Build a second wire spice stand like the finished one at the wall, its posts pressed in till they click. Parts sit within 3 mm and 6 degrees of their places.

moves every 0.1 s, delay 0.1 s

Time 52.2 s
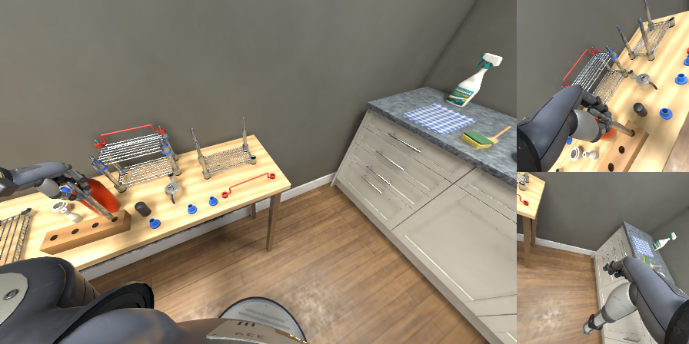C547 R625565276500600500509500600096t515488623i521606624m504606625r487607622l472604602e626558184 L378597321503600507490507401003t515464624i524445626m506447625r490457556l478458551e373539215

L512482510
L519476514
L527471520501501500500
L533469525
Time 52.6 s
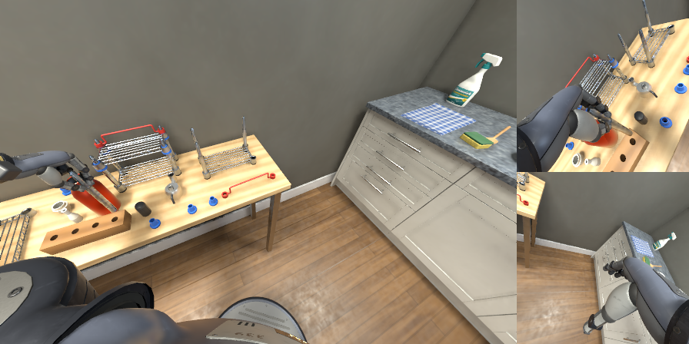C547 R625565276500600500509500600096t515488623i521606624m504606625r487607622l472604602e626558184 L384589325503600507490507401003t515464624i524445626m506447625r490457556l478458551e372536219

L540472530
L544477534500501500500
L547484535e487510558
L549488534e490519565
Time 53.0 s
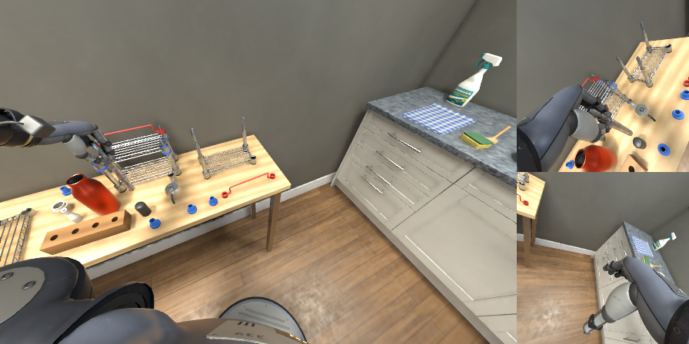C547 R625565276500600500509500600096t515488623i521606624m504606625r487607622l472604602e626558184 L401577338503600507488508401003t515464624i524445626m506447625r490457556l478458551e367534236

L551490533501501499500i498509496e495530571
L552492531e503541578
L554493530
L555495530
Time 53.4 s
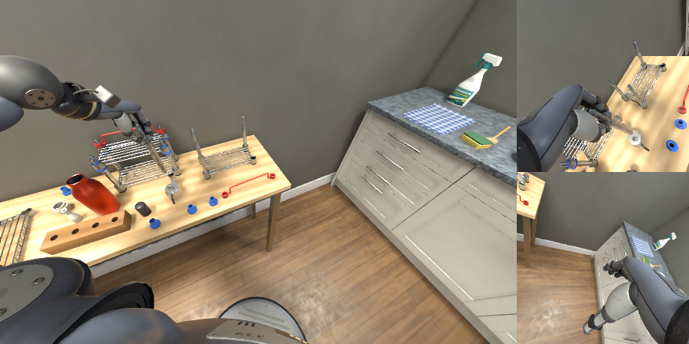C547 R625565276500600500509500600096t515488623i521606624m504606625r487607622l472604602e626558184 L423573352504600508488508401003t515464624i524445626m506447625r490457556l478458551e365547267

L555497530500501500500
L555498529
L555502529
L554506530501500500500
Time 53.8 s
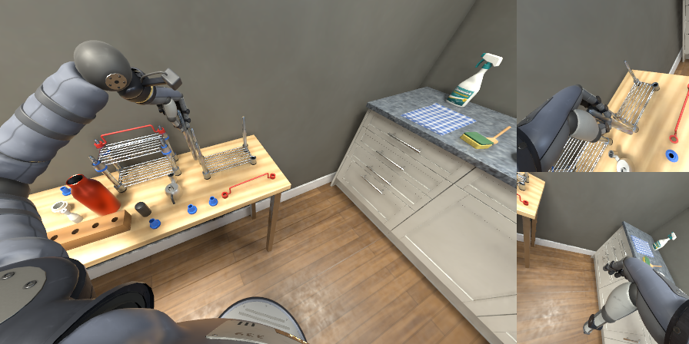C547 R625565276500600500509500600096t515488623i521606624m504606625r487607622l472604602e626558183 L446571366504600507487508401003t515464624i524445625m506447625r490457556l478458551e380565301

L552511532
L549516533
L545523534501499499500e540508524
L542528534e537508519
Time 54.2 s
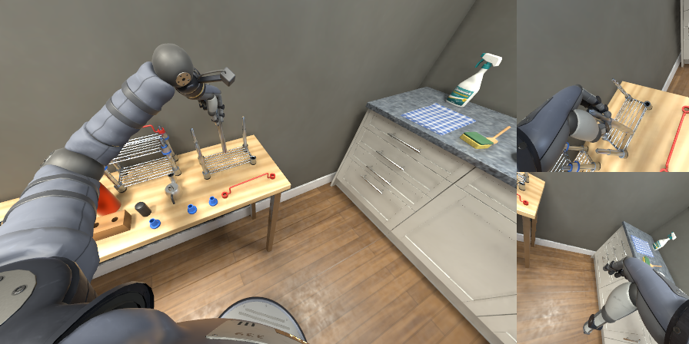C547 R625565276500600500509500600096t515488623i521606624m504606625r487607622l472604602e626558183 L469576380504600507487508401003t515464624i524445625m506447625r490457556l478458551e401570319

L538530532501499500500
L533530530501499500500
L526528524501499499500
L519526518
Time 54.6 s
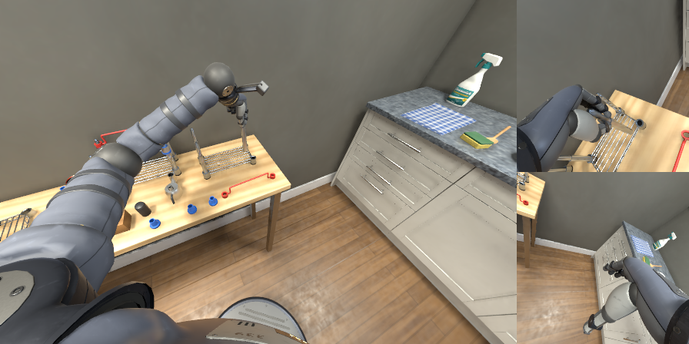C547 R625565276500600500509500600096t515488623i521606624m504606625r487607622l472604602e626558184 L485588394504600508489508401003t515464624i524445625m506447625r490457556l478458551e417573326

L510521511
L504515505
L501507502
hold
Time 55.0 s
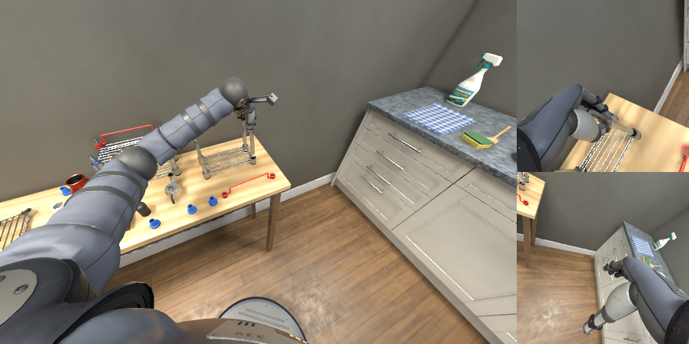C547 R625565276500600500509500600096t515488623i521606624m504606625r487607622l472604602e626558184 L491597399505600508490509401003t515464624i524445625m506447625r490457556l478458551e423577327

hold
L501505501499499502500
L502510502498499503500
L502511502
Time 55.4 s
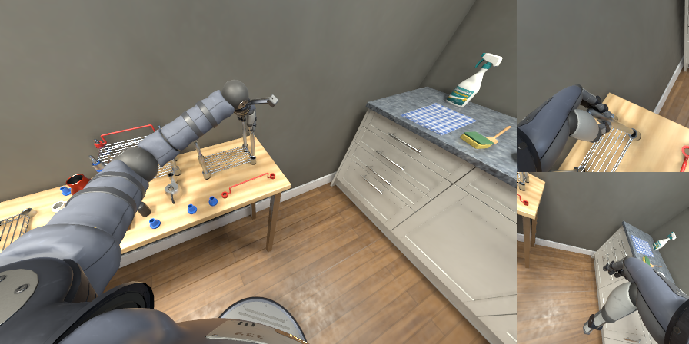C547 R625565276500600500509500600096t515488623i521606624m504606625r487607622l472604602e626558184 L492598400504600508490508401003t515464624i524445625m506447625r490457556l478458551e424577328

L501511501
L500512500t501487495m500504498
L499513500
L499516500
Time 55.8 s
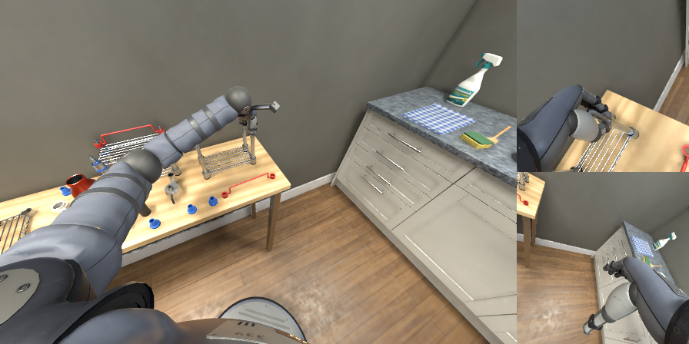C547 R625565276500600500509500600096t515488623i521606624m504606625r487607622l472604602e626558184 L492604400502600507491507401003t515464624i524445625m506447625r490457556l478458551e425579327

L500518500
L500516500
L500513500
L499517500e498503498
